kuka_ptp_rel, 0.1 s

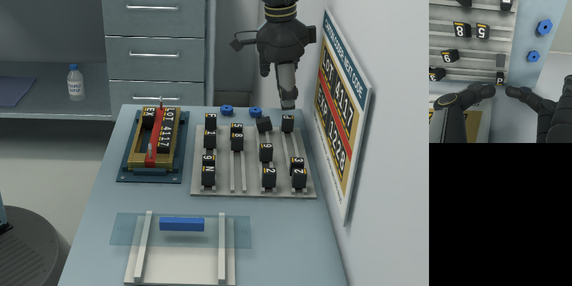R joints -7 63 37 78 -44 46 -74, 789 410 82, 10 9 -99, -65 76 1, 17, tips 0 -21 158, 30 125 157, 0 19 160, -30 124 157. Torso joints 628. Base. Camera 1296 -446 572, -54 66 -52, 77 64 2

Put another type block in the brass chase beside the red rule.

PTP_REL {A1 -0.26, A2 0.46, A3 -0.25, A4 -0.49, A5 0.05, A6 -0.12, A7 -0.14}
GRIP(18.0)
SET_torso({t1 -1.9})
